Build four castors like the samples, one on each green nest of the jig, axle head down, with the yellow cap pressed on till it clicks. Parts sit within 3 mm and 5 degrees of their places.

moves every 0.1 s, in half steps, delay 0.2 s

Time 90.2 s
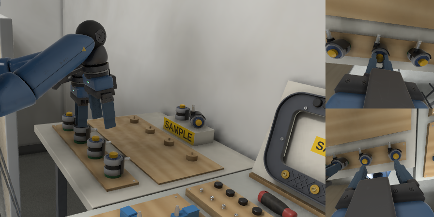C515 R463571466515599509552500415080e410545403 L438589508500600500548500412020e360546504

L500498500500488500500
L500498500500488500500
L500498500500490500500
L498500500500490500500
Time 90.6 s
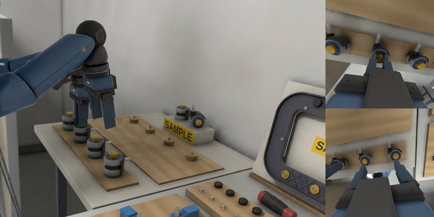C515 R463571466515599509552500415080e410545403 L438588508500600500556500417020e360546504

L498502500
L500502500500498500511
hold
hold
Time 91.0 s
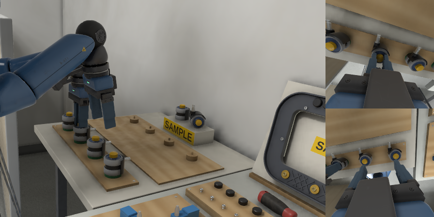C515 R463571466515599509552500415080e410545403 L438589508500600500560500420020e360546504

hold
hold
hold
hold
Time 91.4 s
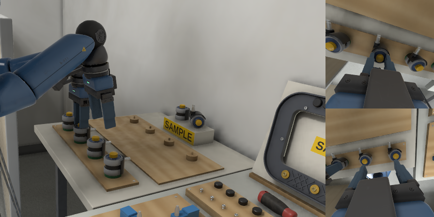C515 R463571466515599509552500415080e410545403 L438589508500600500560500420031e360546504

L500492500
L498480500502500498540
L498462500505504494540
L498446498507506491540
L498438498510508485540
